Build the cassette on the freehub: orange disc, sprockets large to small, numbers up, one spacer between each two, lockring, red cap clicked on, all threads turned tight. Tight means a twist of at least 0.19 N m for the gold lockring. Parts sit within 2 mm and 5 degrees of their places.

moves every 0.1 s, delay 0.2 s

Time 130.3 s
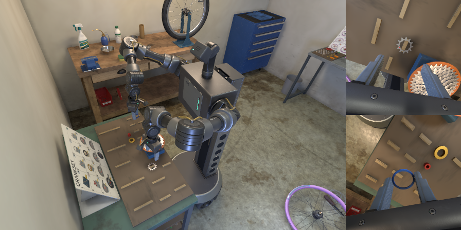C543 R453730487500600500485500401041e440635542 L487728410500600500435500576071e529638370

R533501456 L501499483
R533501457e520501453 L500499494
R532500457e523500455 L500500499
R531499457e524501458
R530500459e524503461
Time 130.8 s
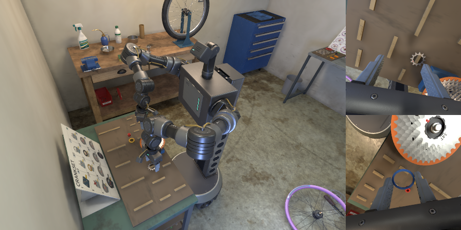C543 R470729464500600501485501401041e449635517 L488728395500600500435500576071e537639364

R523504469
R514508481
R506510492
R501510499
R500507501
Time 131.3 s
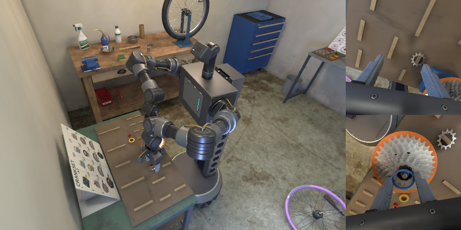C543 R483730447500600501485501401041e459637499 L488729395500600500435500576071e537639364

hold
hold
hold
R500500500
hold
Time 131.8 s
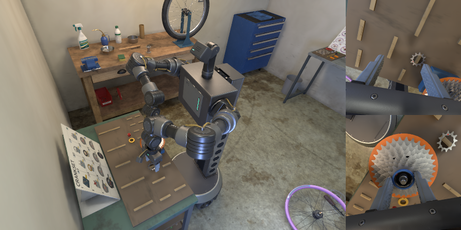C543 R483733446500600500485500401041e459639498 L488729395500600500435500576071e537639364

hold
R500501500
hold
R500502501
R500503501
R500503500
R500502500
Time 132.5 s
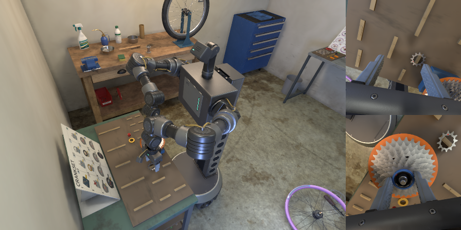C543 R483733446500600500485500401041e459639498 L488728395500600500435500576071e537639364

R500501500
hold
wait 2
R500500500500500500512
hold
hold
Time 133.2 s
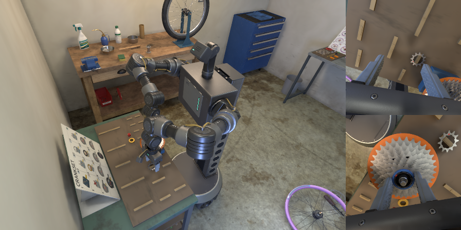C543 R483734446500600500485500401041e459640498 L488728395500600500435500576071e537639364

hold
R499499501 L500499501
R496494502 L500496504500498500500
R490488504 L499492510500496500493
R476486510 L496493523500491500500
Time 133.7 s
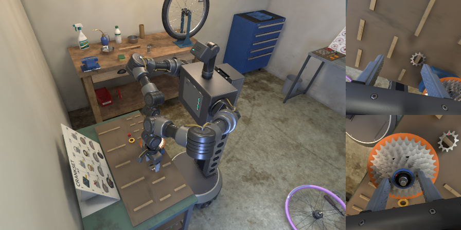C543 R482734446500600500485500401053e459640498 L488728395500600500434500575071e537639364

R462487516 L494497535500487500500
R453492520 L494500538500486499500
R449497522 L494502534500487500500
R449502521e484499528 L496509522500491500500
R453506519 L499518510
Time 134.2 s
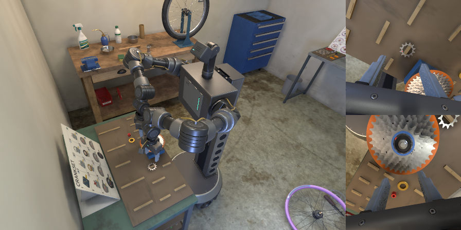C543 R466728453500600500485500401053e453636508 L486726409500600500421500562064e530637369

R464517514 L500529502501499500500e491516499
R475529510 L501538500
R487538505 L500542500
R495541502 L500542500
R499541500 L500538500
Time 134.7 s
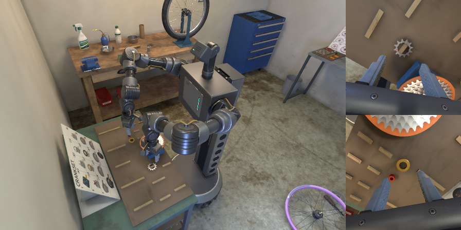C543 R447737461500600500485500401053e446640517 L485739413500600500418500557064e523644372

R501537500 L501530499
R501527500 L500519500
R500515500 L500508500
R500505500
hold
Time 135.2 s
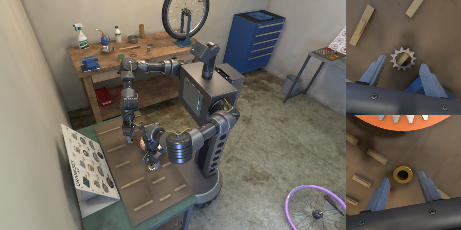C543 R447755461500600500485500401053e442654514 L485755413500600500418500557064e519657371

R501500500
hold
R500500500
L500501500
L500503501
L500507500
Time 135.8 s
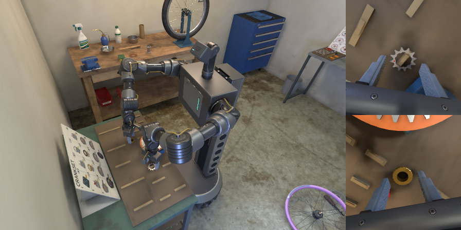C543 R447755461500600500485500401053e442655514 L485755413500600500418500557064e519657371

L500511500
L500512500
L501508500
L500504500
hold
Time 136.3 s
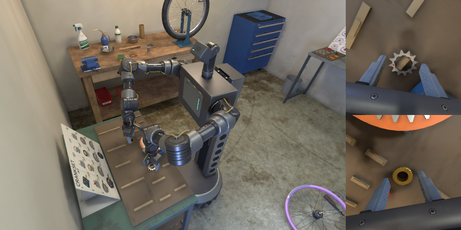C543 R447755461500600500485500401053e442655514 L485759413500600500418500557064e518660371

hold
hold
L500500500500500500474
hold
hold
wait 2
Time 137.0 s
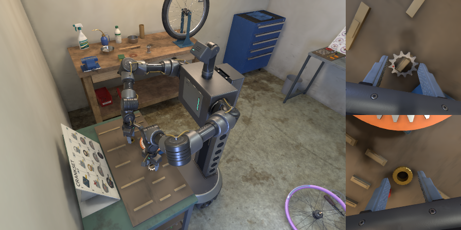C543 R447755461500600500485500401053e442655514 L485760413500600500418500557057e518661371

hold
L501496501
L501491501e501491501
L500479502500498500500e503480502
L499464506500495500500
L499453514500491500500
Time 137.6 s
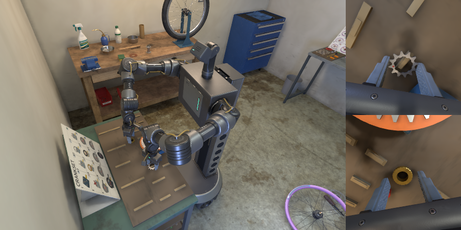C543 R447755461500600500485500401053e442655514 L485758413500600500418500557051e518659371

L499449521500486499500
L499452527500482499500
L498457529500480499500
L498470529500480499500
L498483529500480500500
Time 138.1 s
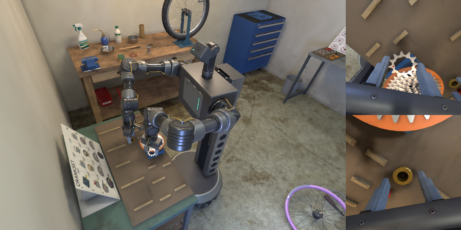C543 R447755461500600500485500401053e442655514 L485734422500600500407500537051e519644376

L498495529500480500500
L498499529500480500500e484498522
L498500529500480500500e485498521
L498500528501480500500e486500521
L498502524501484500500
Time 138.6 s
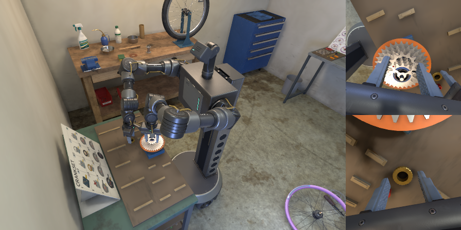C543 R447755461500600500485500401053e442655514 L483728437500600500400500502051e512638386

L499506516501489500500
L500510509500494500500
L500512504500497500500
L500510501
L500505500
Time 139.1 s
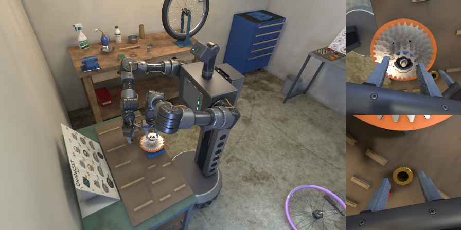C543 R447755461500600500485500401053e442655514 L483731446500600500402500481051e507640394

hold
hold
R500503501
R500506501e501500498 L500500499
R500509501e500504498 L499501499
R501510500e500507497 L500502500
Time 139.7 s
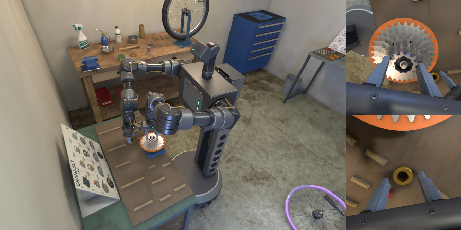C543 R447755461500600500485500401053e442655514 L483733446500600500402500481051e506642394

R501508500 L500502500
L500502500
hold
hold
R500500500500500500473
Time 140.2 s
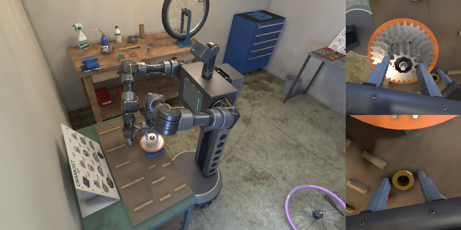C543 R447760461500600500485500401053e442657513 L483734446500600500402500481051e506643394

L500501500
hold
hold
hold
hold
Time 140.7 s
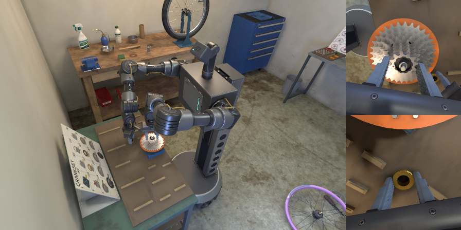C543 R447760461500600500485500401038e442657513 L483734446500600500402500481051e505643394

hold
L500500500500500500512
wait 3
R500499500 L501499499
R501494500 L502494496
R502486500500498500500 L504488489
R505472498500494500500 L510485475
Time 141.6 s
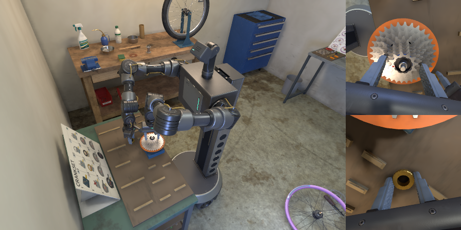C543 R447760461500600500485500401038e442657513 L483734446500600500402500481063e505643394

R510460496500490500500 L516486461
R515452494500485500500 L520491450e537486462
R517450493501482500500 L521497446e541485464
R518452492501480500500 L521499446e542492464
R518458493500480500500 L521500447e542501463
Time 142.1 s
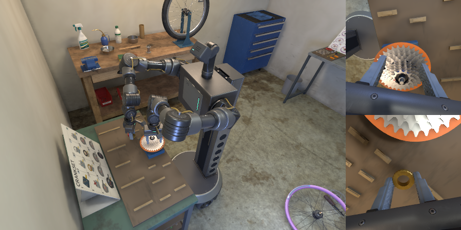C543 R450744460500600500498500400038e444646515 L488728431500600500402500481063e517638381

R517471493500481499500 L520500449e542504466
R517485493500481499500 L519500452
R518495493500480500500 L514500462
R518498493500480500500e511492490 L509500476
R518500493500480500500 L504500489
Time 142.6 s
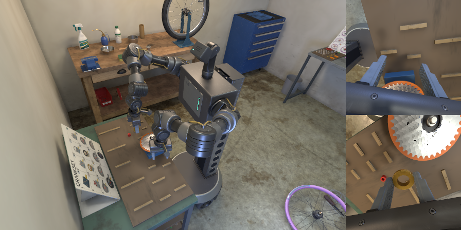C543 R459727456500600500532500405038e452632513 L499728405500600501402500481063e539637363

R517500494500481500500
R517500493500481499500
R517500493500480499500
R518500493500480500500
R518500493500481500500
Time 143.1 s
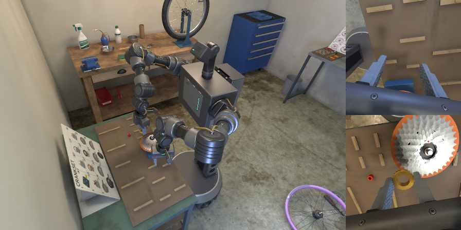C543 R468726452500600500563500422038e457630508 L501728399500600500402500481063e544639360

R518499492499481500500 L500499500
R518499493499480500500
R517500494500481500500
R517501494500482500500
R513504494500486500500
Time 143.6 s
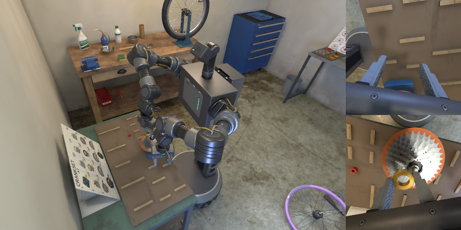C543 R477726449500600500586500448038e462628503 L501728398500600500402500481063e544639360

R508506496500491500500
R503510499500496500500
R501511500
Re501502497
R500502500500500500500
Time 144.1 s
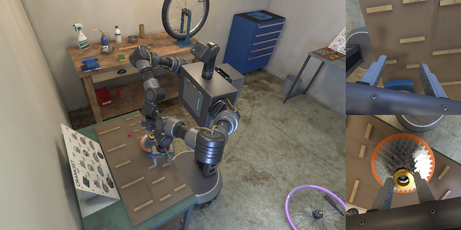C543 R483729446500600500595500468038e465629499 L501728398500600500402500481063e544639360

hold
hold
hold
hold
hold
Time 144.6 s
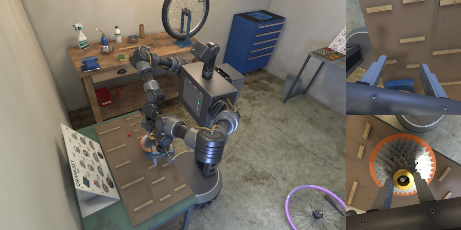C543 R483731446500600500595500468038e465629498 L501728398500600500402500481063e544639360

R500501501
R500502501
R500503500
R500503500
R500502500
hold
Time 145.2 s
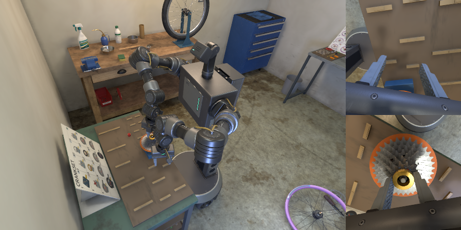C543 R483732446500600500595500468038e465630498 L501728398500600500402500481063e544639360

hold
R500502500500511500500
R500502500500524500500
R500502500500538500500
R500502500500549500500
R500501500500555500500e493510501
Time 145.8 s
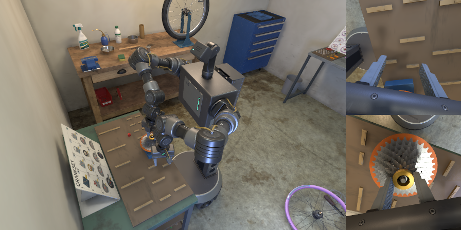C543 R483732446500600500589500454038e464631498 L501728398500600500402500481063e544639360

R500501500500556500500
R500501500500556500500
R500501500500557500500
R500501500500557500500e493511500
R500501500500557500500
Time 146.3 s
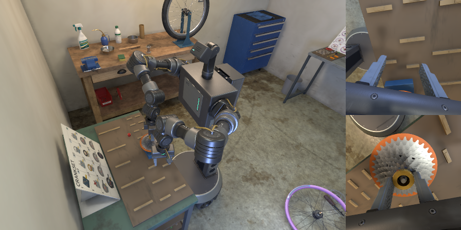C543 R483732446500600500508500400038e460636498 L501728398500600500402500481063e544639360

R500501500500556500500
R500501500500557500500e494511501
R500501500499557500500e499501501
R500501501499557500500e500499501
R500501501500556500500e499502500
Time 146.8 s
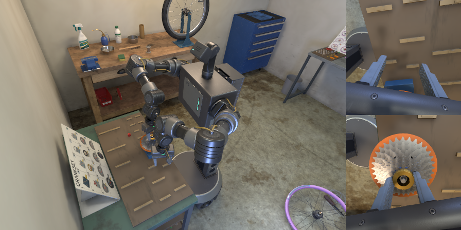C543 R483732446500600500428500431038e457642498 L501728398500600500402500481063e544639360

R500501501500554500500e500499500
R500501501500545500500
R500501501500534500500
R501501501500519500500
hold
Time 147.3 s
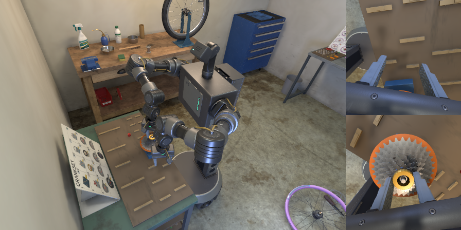C543 R483732446500600500402500522038e457641498 L501728398500600500402500481063e544638360

hold
hold
R500500500500500499511
R500500500500498499500
R500499500500488500500e503496499
R500499500500476500500
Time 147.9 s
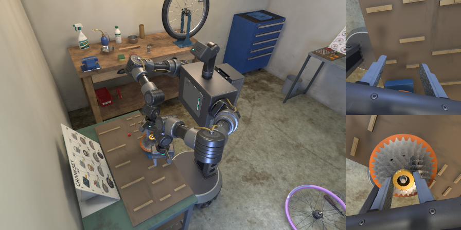C543 R483732446500600500406500533038e457643498 L501728398500600500402500481063e544639360

R500500500500461500500
R500500500500449500500e507487500
R500499500500442500500
R500499501500442500500
R501500500500441500500
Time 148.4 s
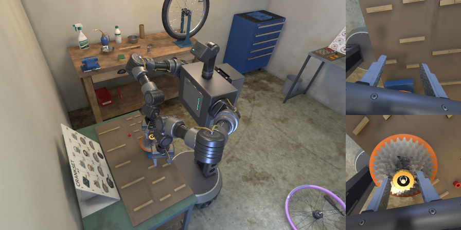C543 R483732446500600500402500483049e458639498 L501728398500600500402500481063e544639360

R500500500500442500500e509488498
R500500500500442500500
R500500500500442500500
R500500500500441500500
R500500501500442500500e510487500
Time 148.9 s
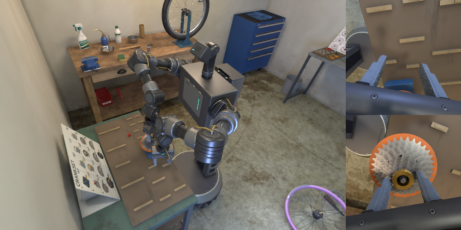C543 R483732446500600500463500407049e462633498 L501728398500600500402500481063e544638360

R500499501499442500500
R500499500499441500500
R500500500500441500500e511488498
R500500500500442500500
R500500500500442500500e505495499
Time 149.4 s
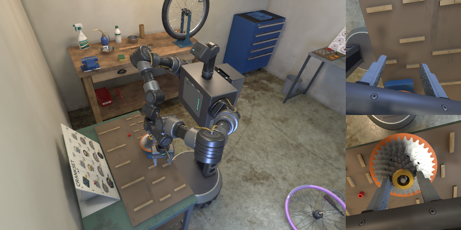C543 R483732446500600500561500421049e467628498 L501728398500600500402500481063e544639360

R500500500500441500500
R500500500500442500500e498502501
R500499500500442500500
R500500500500442500500e498500501
R500500501500442500500
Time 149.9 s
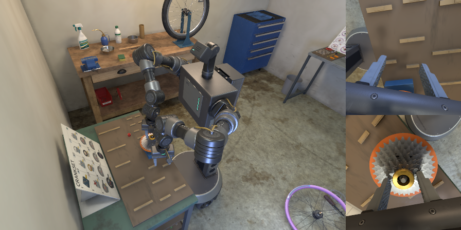C543 R483732446500600500599500512049e470625497 L501728398500600500402500481063e544639360

R500500500500442500500e498501501
R500500500500442500500e498501501
R500500500500441500500e497502501
R500500501500443500500e499500501
R500500501500453500500
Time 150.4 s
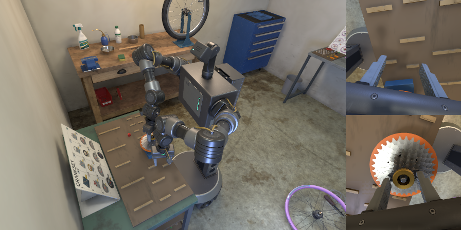C543 R483732446500600500542500591049e470625497 L501728398500600500402500481063e544639360

R500499500500465500500
R500500500501481500500
R500500500500493500500
R500500500500499500500
R500499500500500500460
